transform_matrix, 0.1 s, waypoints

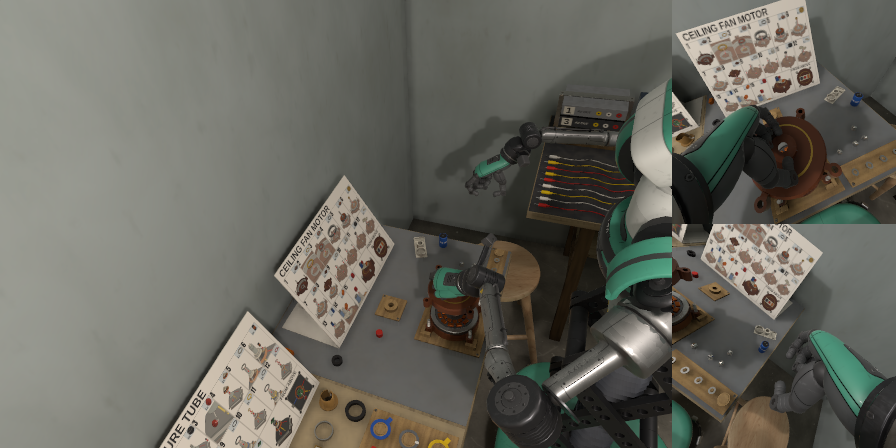R 398 -321 187, -3 17 -99, 98 17 0, 24, tips 16 20 107, 16 74 108, 6 44 74, -10 40 66, -22 39 60. L 408 17 165, -8 -41 -91, -100 6 6, 24, tips 16 -20 107, 17 -72 108, 7 -45 62, -10 -42 56, -22 -41 51. Base. Camera 238 836 1235, 37 -62 -70, -91 -39 -13
right matrix: -0.171 0.985 -0.034 0.398 0.970 0.174 0.169 -0.321 0.172 -0.004 -0.985 0.187; gripper: 0.024; thumb: 0.016 0.020 0.107; index: 0.016 0.074 0.108; middle: 0.006 0.044 0.074; ring: -0.010 0.040 0.066; little: -0.022 0.039 0.060
left matrix: -0.026 -0.996 -0.080 0.408 -0.911 0.056 -0.409 0.017 0.412 0.063 -0.909 0.165; gripper: 0.024; thumb: 0.016 -0.020 0.107; index: 0.017 -0.072 0.108; middle: 0.007 -0.045 0.062; ring: -0.010 -0.042 0.056; little: -0.022 -0.041 0.051
base: 0.000 0.000 0.000

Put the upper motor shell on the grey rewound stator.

right matrix: -0.185 0.982 -0.038 0.399 0.968 0.188 0.166 -0.321 0.171 -0.006 -0.985 0.188; ring: -0.010 0.041 0.066; little: -0.021 0.039 0.059
left matrix: -0.016 -0.996 -0.082 0.406 -0.910 0.049 -0.412 0.011 0.414 0.068 -0.908 0.141; gripper: 0.008; thumb: 0.017 -0.033 0.103; index: 0.018 -0.060 0.103; ring: -0.010 -0.041 0.057; little: -0.021 -0.041 0.052
